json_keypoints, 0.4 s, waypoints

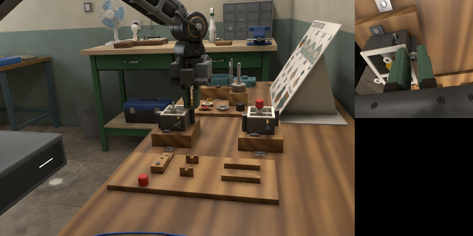R 450 371 92, 0 0 -100, 100 -2 1, 13. Base. Camera 621 -396 308, -25 92 -31, 97 25 -5
{"arm": {"points": [449.6, 371.6, 211.6, 433.8, 371.4, 91.5, 466.7, 370.9, 91.6]}, "base": [0.0, 0.0, 0.000]}

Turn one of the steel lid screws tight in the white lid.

{"arm": {"points": [450.1, 373.5, 211.2, 441.0, 358.9, 91.4, 459.5, 386.0, 91.1]}}
